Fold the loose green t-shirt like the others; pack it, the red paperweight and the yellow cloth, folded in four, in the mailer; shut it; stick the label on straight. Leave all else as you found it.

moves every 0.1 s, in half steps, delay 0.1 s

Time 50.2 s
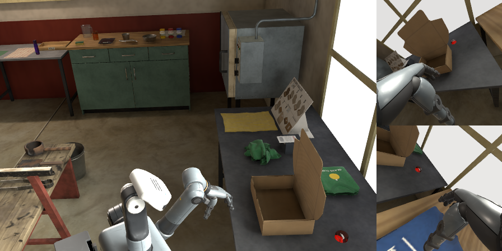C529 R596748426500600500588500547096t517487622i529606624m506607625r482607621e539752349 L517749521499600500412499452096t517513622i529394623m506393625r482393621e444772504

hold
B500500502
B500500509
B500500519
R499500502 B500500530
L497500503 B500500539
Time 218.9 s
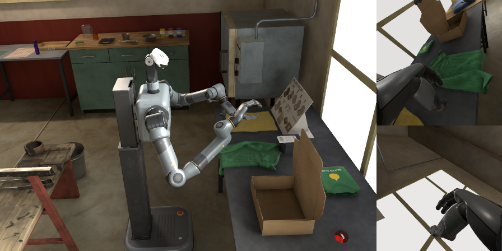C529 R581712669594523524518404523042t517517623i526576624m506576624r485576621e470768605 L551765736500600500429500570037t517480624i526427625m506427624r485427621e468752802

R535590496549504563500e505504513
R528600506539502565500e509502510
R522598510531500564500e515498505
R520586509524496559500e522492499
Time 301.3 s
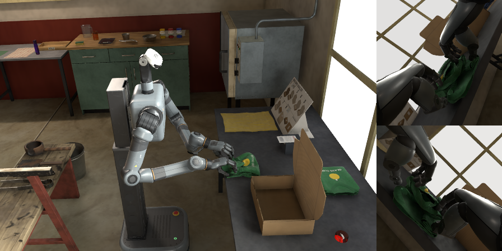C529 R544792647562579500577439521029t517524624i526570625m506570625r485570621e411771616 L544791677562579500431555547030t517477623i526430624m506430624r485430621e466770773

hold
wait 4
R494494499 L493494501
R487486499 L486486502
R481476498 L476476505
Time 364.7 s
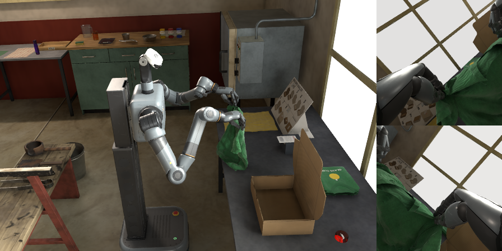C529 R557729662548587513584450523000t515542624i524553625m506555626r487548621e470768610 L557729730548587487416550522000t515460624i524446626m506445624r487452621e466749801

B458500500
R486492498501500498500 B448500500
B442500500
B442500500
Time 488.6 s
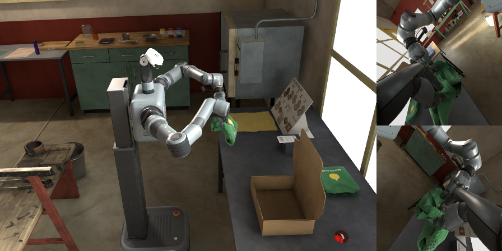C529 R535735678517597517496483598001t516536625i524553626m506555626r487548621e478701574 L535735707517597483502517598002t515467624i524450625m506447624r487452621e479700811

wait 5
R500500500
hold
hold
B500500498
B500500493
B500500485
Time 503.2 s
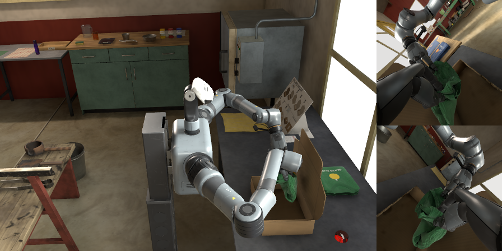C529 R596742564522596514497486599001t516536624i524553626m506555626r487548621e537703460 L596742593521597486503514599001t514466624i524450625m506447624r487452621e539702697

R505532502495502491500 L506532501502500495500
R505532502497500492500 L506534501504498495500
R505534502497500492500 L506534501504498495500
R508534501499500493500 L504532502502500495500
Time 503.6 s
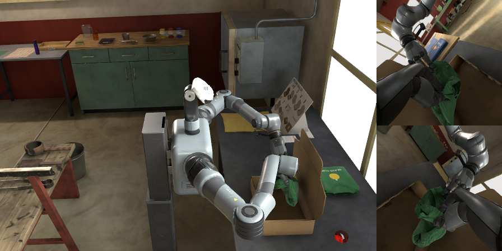C529 R597749565528595511497489599001t516536624i524553626m506555626r487548621e537706460 L597749593524596488503511599001t514466624i524450625m506447624r487452621e539705697

R506534501498500495500 L502532501
R504532500501502494500 L502532501499500497500
R504532500501500494500 L504532502499500497500
R504534500501500494500 L502534501
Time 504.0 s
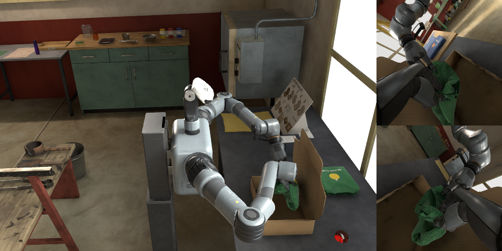C529 R599756565533594510497490599001t516536624i524553626m506555626r487548621e538709460 L598756594527596489503510599001t514466624i524450625m506447624r487452621e539708697

R504532500501500494500 L504530500502500496500
R504526500500500496500 L504526502
R503518499500500496500 L502518501499500497500
R501510498 L500510500
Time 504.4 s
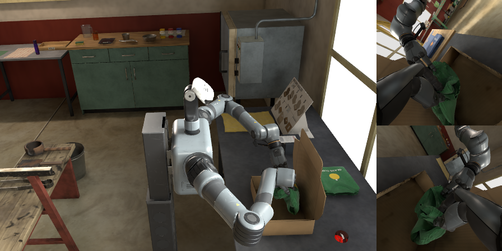C529 R600764565537592510497490599001t516536624i524553626m506555626r487548621e537714461 L599763594529595490504510599001t514466624i524450625m506447624r487452621e539712697

hold
hold
hold
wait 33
R499502502 L498502499e503490499
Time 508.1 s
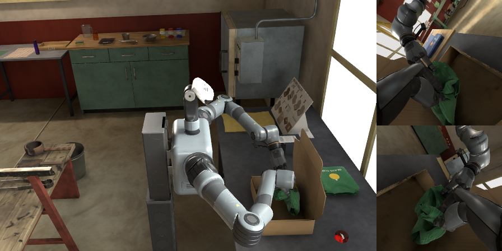C529 R600764565537592510497490599001t516536624i524553626m506555626r487548621e537714460 L599764594529595489504510599001t514466624i524450625m506447624r487452621e539712697

R497506501499500502500 L497506501501500503500e503494499
R496510500 L497508501
R496512500499500502500 L496512500
R496510500499500502500 L496510500499500502500
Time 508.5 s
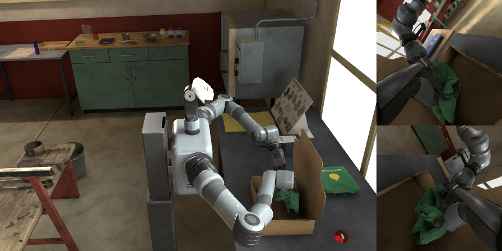C529 R600766565537592510497490599001t516536624i524553626m506555626r487548621e537715461 L599766594528595490504510599001t514466624i524450625m506447624r487452621e539712697

R496510500501500503500 L496510500
R496510500501500503500 L496510500
R496512498 L496510500501500503500
R496510498499500502500 L496510500
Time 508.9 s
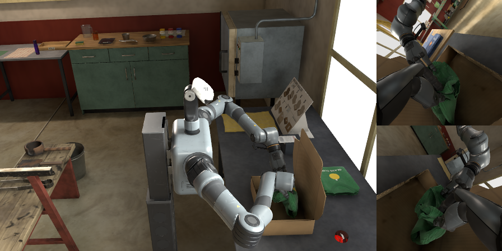C529 R599768565535593510497490599001t516536624i524553626m506555626r487548621e537715461 L598768594527596489503510599001t514466624i524450625m506447624r487452621e539713697

R496510500498500504500 L496510498
R496510500 L496510500499500502500
R496510500 L496510500
R496510500501500503500 L496510500501500503500
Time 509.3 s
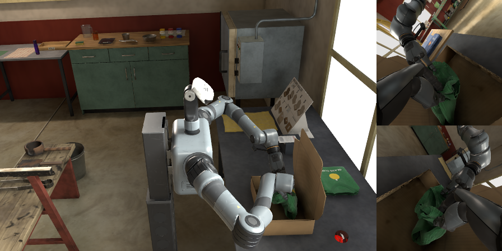C529 R598770565533594510497491600001t516536624i524553626m506555626r487548621e537716461 L597770594526596489503510599001t514466624i524450625m506447624r487452621e539714696

R496510500 L496510500
R496510500499500502500 L496510500
R496510500499500502500 L496510500
R496510500501500503500 L496510500499500502500
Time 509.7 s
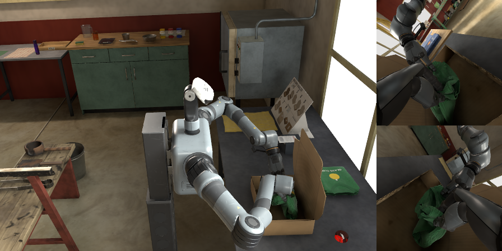C529 R597773565532594510497491600001t516536624i524553626m506555626r487548621e537718461 L596773594525596490503510599001t514466624i524450625m506447624r487452621e539715696

R496510500501500503500 L496510500500500504500
R496510500500500504500 L496510500
R494510499 L496510500
R494508499498500504500 L494510499499500502500
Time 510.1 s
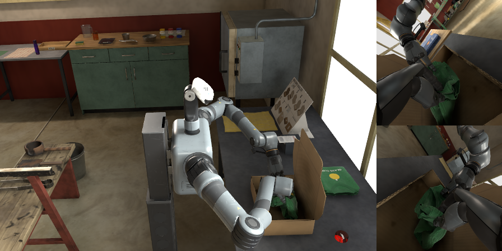C529 R596775565530595510498490599001t516536624i524553626m506555626r487548621e537718461 L595774594523597490503510599001t514466624i524450625m506447624r487452621e539716696

R494508499 L494508499500500504500
R496508500501500503500 L496508500
R496510500500500504500 L496510500499500502500
R494510499500500504500 L494510499499500502500
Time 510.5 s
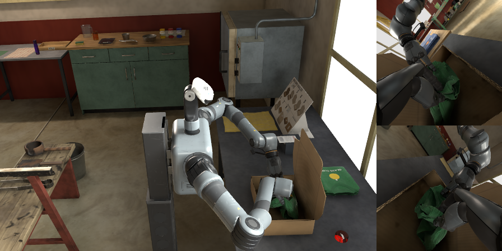C529 R595777565527596510498490599001t516536624i524553626m506555626r487548621e537719461 L594777594521597490503510599001t514466624i524450625m506447624r487452621e539717696

R493508501500500504500 L493510501501500503500
R493510501500500504500 L495508502501500503500
R496510500 L496508500500500504500
R494510499500500504500 L494510499
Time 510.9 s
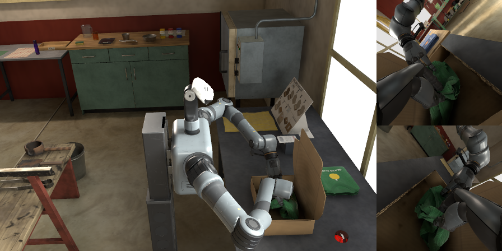C529 R593779565524596510498490599001t516536624i524553626m506555626r487548621e537720462 L593779594519598490503510599001t514466624i524450625m506447624r487452621e539717696

R494508499 L494510499501500503500
R494508499500500504500e504496502 L494510499499500502500
R494510499 L496510500499500502500
R496510500500500504500 L495510502500500504500
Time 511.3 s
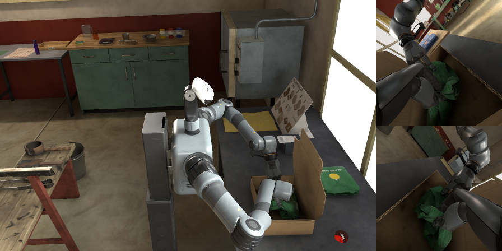C529 R592781565521597510499490599001t516536624i524553626m506555626r487548621e537720462 L591781594517598490502510599001t514466624i524450625m506447624r487452621e539719696

R494510499 L496508500
R496508500498500504500 L494508499501500503500
R493508501500500504500 L494508499
R493508501500500504500 L494508499498500504500
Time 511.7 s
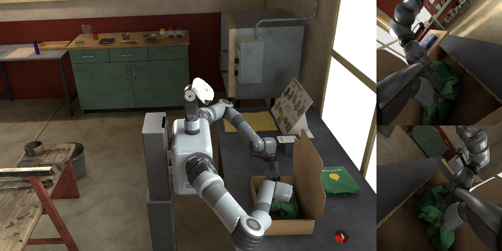C529 R591783565519598510499490600001t516536624i524553626m506555626r487548621e537720462 L590783594514598490502510600001t514466624i524450625m506447624r487452621e539719696

R494508499500500504500 L494510499
R496510500500500504500 L496510500501500503500
R496510500500500504500 L494510499500500504500
R494508499500500504500 L494508499500500504500
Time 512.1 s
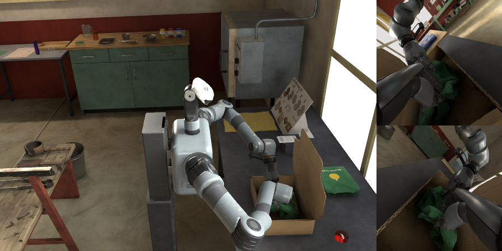C529 R589786565515598510499490599001t516536624i524553626m506555626r487548621e537721462 L589785594512599490502510599001t514466624i524450625m506447624r487452621e539720695

R494508499500500504500 L495508502
R493510501500500504500 L495510502501500503500
R493510501500500504500 L494510499500500504500
R494510499499498506500 L494510499
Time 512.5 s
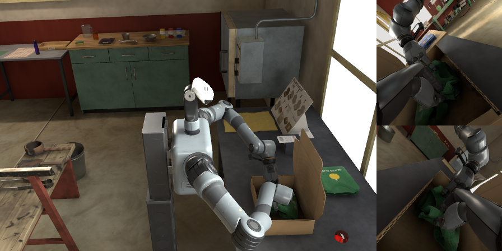C529 R588787565512599510500490599001t516536624i524553626m506555626r487548621e537722462 L587787594510599490502510599001t514466624i524450625m506447624r487452621e539721695

R494508499499498506500 L496508500500500504500
R493508501500500504500 L496508500
R494510499500500504500 L494508499500500504500
R494510499500500504500 L493510501
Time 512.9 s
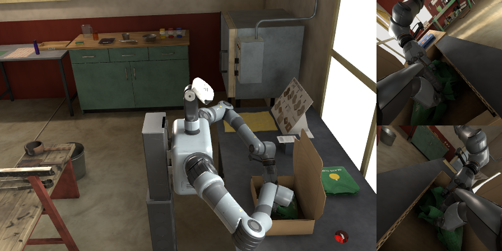C529 R586789565508599510500490599001t516536624i524553626m506555626r487548621e538723463 L586789594507599490501510599001t514466624i524450625m506447624r487452621e539722695

R494508499500500504500 L496508500
L498504499499500502500
L498502499
hold
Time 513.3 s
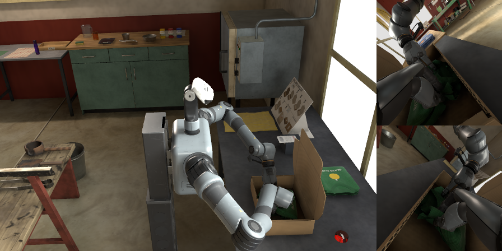C529 R585791565505599510500490599001t516536624i524553626m506555626r487548621e538723463 L585791594505599490501510599001t514466624i524450625m506447624r487452621e539722695

hold
hold
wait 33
R502502501499500502500 L500502500
R504506500498500504500 L502504501501500503500
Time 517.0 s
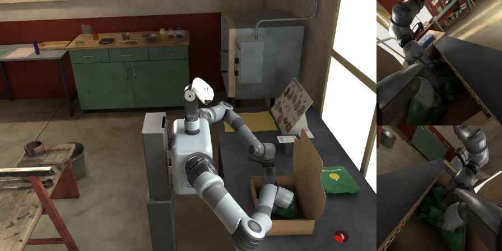C529 R585791565505599510500490599001t516536624i524553626m506555626r487548621e538723463 L585791594505599490501510599001t514466624i524450625m506447624r487452621e539723695

R505508498498500504500 L502508501503500503500
R507510499497500503500 L504510502503502503500
R507510499496500505500 L504510502503502503500
R507510499498500505500 L504510502503500503500
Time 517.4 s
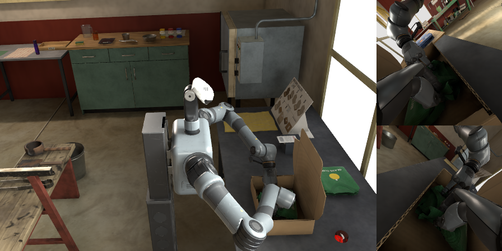C529 R586793564503600508500492600001t516536624i524553626m506555626r487548621e539724464 L586792594502600491502509600001t514466624i524450625m506447624r487452621e540723694

R507508499498500504500 L502510501503498503500
R505506498 L502508501503500503500
R503504499499500502500
hold
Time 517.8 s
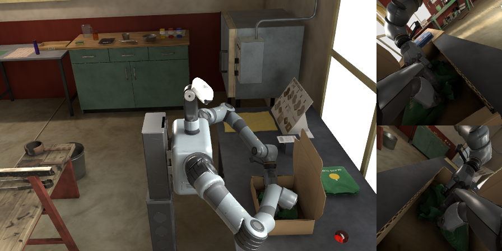C529 R587794564500600507500493600001t516536624i524553626m506555626r487548621e540725465 L586793594500600493501507600001t514466624i524450625m506447624r487452621e541724693

hold
hold
R502502496 L501506503t507465485
R502502495t504525489i499487494m500495496r499506501 L500506504t506476491i499511495m500502498r499494501
R502502495t502502497i501507500m500508499r499513501 L501506507t504497498i501493500m500490500r498483502
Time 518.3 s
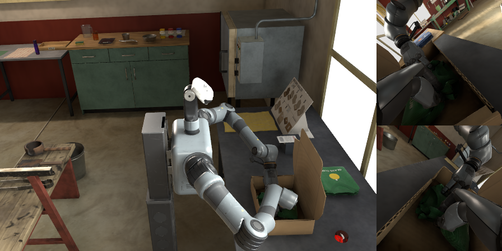C529 R587794564500600507500493600001t516537624i524553626m506555626r487549621e540725465 L586793595500600493502507600001t514465624i524449625m506446624r487451621e541724693

R502502495t501486499i502518499m500518500r498522500 L501506507t503512500i502481501m500482501r498481500
R501502494t501482500i502518500m500516500 Lt503516500i502479499m500483501r498481499
R500500496t500483501i502517499m500511500r499513499 L500504504500498500500t501516500i502481498m500486500r499486498
R500500496t500493500i501512498m500505499r499511499 L500504504t500507500i501487498m500490500r499488499
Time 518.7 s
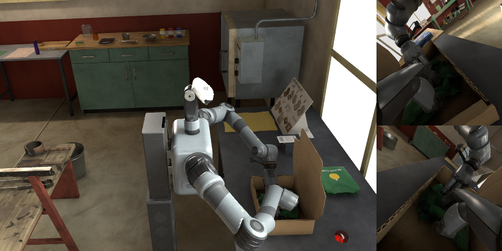C529 R587795563500600507501493600030t517524623i526570625m506571625r485569621e540725465 L586794596500600493501507600029t517476623i525431625m506430624r485431621e540724693

R500500496498500499500t500499500i500505499m500502500r499509499 L500502504t500501500i501492498m500493500r499492499
R500500496i500499500m500499500 L500502504i500496500m500495501
R502500496i500496501m500499500 L500502504i500501501m500498501r500498500
L499502502i499505501r500500501
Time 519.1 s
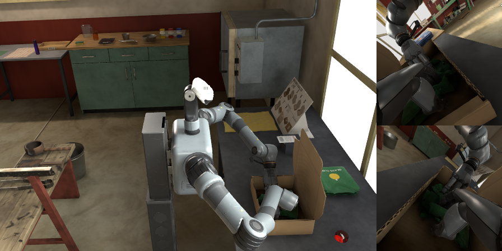C529 R587795562500600506501494600038t517521624i526576624m506573625r485578620e539724464 L586794597500600493500507600041t517480623i526421623m506423624r485422620e540723694

Ri500498500r500499501 Li499506501m500500501r500501501
Rr500498501 Lm500501501r500502501
Ri500499500r500497501 Lm500502501r500502501
Rr500497501 Lr500503500
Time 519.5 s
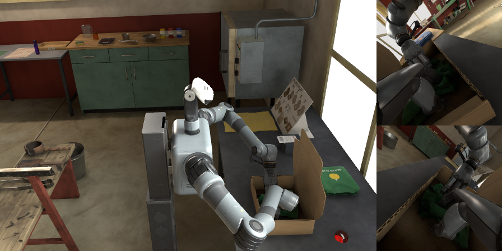C529 R588795561500600506501494600036t517521624i526573624m506573625r485577621e539724464 L586794597500600493501507600038t517480623i526427624m506424625r485424621e539723694

Rr500497500 Lm500502500
Lm500502500r500502500
Rr500498500 Lr500502500
R500500500 Lm500502500
R498492499 L499496502r500502500
R498484499r500499500 L498486504m500502500
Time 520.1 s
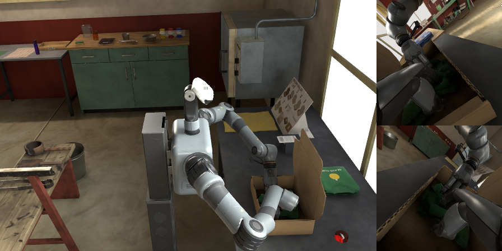C529 R588795561500600506501494600036t517521624i526573625m506573624r485573621e539724464 L586794597500600493501507600036t517479623i526427624m506426625r485427621e540723694

R496472498 L498474504
R495462498502500501500 L498462504501500503500
R494456495502502501500 L497456503r500499500e499472508
R494456495502502501500r500501500 L497456503499498502500e496472509
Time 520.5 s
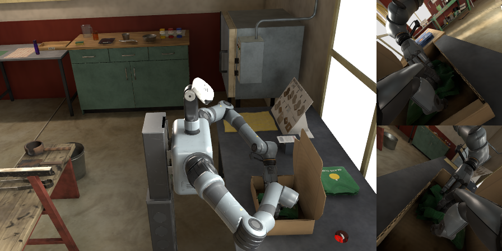C529 R587789561500600507501493600036t517521624i526573625m506573624r485572621e539721463 L586789597500600493501507600035t517479623i526427624m506428625r485428621e539721695

R492456492503504499500 L497458503498496499500m500499500e491474511
R491458491504506500500 L496458505496494500500e485474513
R491458491504506500500 L495456506496494500500
R491458491504504500500 L495456506496494500500
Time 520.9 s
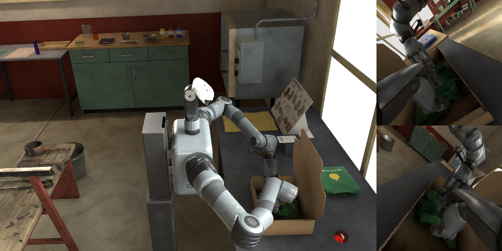C529 R585779560501600509504491600036t517521624i526573625m506573624r485573621e535715460 L585780598500600492498508600036t517479623i526427624m506427625r485427621e537715697

R493458490504506500500 L495458506496494500500
R491458490504506502500 L496460505496494500500
R493466490504504502500 L496466505496496500500
R496474494504502500500 L497474503496496500500
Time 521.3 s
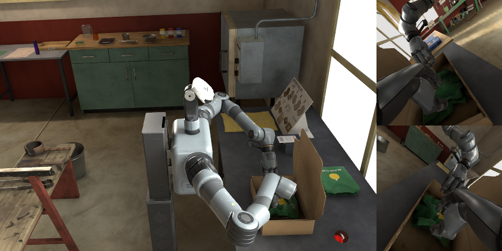C529 R584769557501599513509487599036t517521624i526573625m506573624r485573621e530708457 L584770599500599488493512599036t517479623i526427624m506427625r485427621e533708700

R497486497502502501500 L499484502
hold
R500500500500500500500
hold
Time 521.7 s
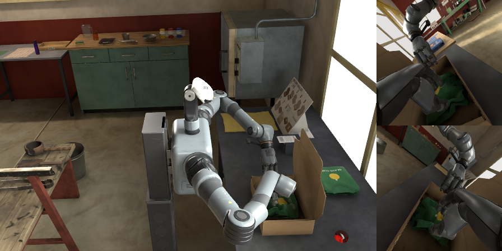C529 R583767557501599514510486599036t517521624i526573625m506573624r485573621e529706456 L583767600501599486492514599036t517479623i526427624m506427625r485427621e532707701

Rt500502500i500499500m500498500r500498500 Lt500499500i500501500m500502500r500502500
R503504503t500507500i499493500m500493500r501492500 L499504497t500494500i499507500m500508500r501507500
R505510509503498499500t500512500i499489500m500488500r501488500 L501512494498502499500t500489500i499511500m500512500r501512500
R507518514504498500500t500511500i499489500m500489500r501489500 L503520488496502500500t500489500i499511500m500511500r501511500
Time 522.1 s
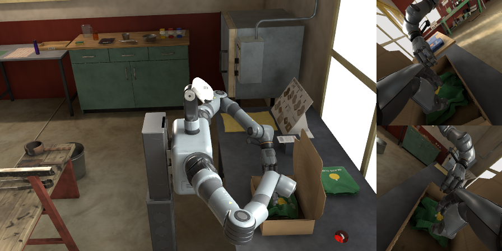C529 R584767558501599515509485598023t517527624i525567625m506566625r486566621e530708457 L584768599501599486492514599024t517474623i525434625m506434625r486434621e532708700

R508526517506498501500t500506498i500497499m500498499r500495500e515520507 L503524484494504499500t500492500i500505500m500506500r500505500
R509528519507496499500t500499500i500499500m500499500r500498500 L502528481492504499500t500498500i500503500m500503500r500503500
R509528519507496499500t500500499i500499500r500499500 L502528481492504499500i500501500r500501500
R509528519507496499500t501512497i499492498m500495499 L502528481492504499500t500497499i500504499m500502499
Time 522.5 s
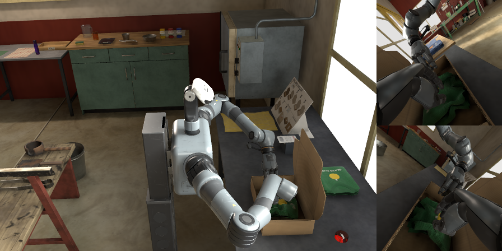C529 R585773561501598519507481598014t517532623i525562624m506562624r486561621e532711458 L584773596501598481495519598011t517467623i525439625m506440625r486440621e534712699

R509528519507496499500t503525491i499485495m500492497 L504528482492504499500t499500500i500501500m500500499
R509528519507498499500t500496501i500501500m500499500 L503530484494504499500t500498500i500501500m500501500
R507530518507498499500t499491503i500505502 L502530486496504500500t501492498i500504499m500502499e511520490
R506532516504496500500t500493503i500503501m500502501 L500530485496502500500t502485495i499508497m500504498e512518488
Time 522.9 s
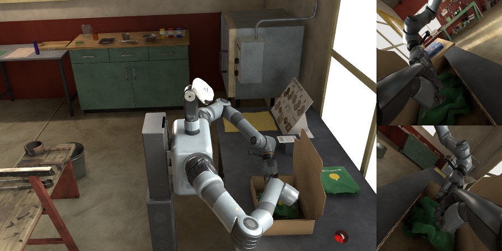C529 R587780566501597524504475597005t517537622i525558624m506558624r486560621e536720461 L585780591500597476498524597006t517464623i524442624m506442624r486440621e537719697

R505532513504496500500t500497502i500502501m500501501 L502532486496502500500t500501501i500498501m500499501
R505532513504496500500t501508498i500496499m500497499 L501534487496504498500m500497501
R504534511t500499500i500500501m500500501 L500534489496504498500i500496501
R503536508503498499500m500501500 L501532492
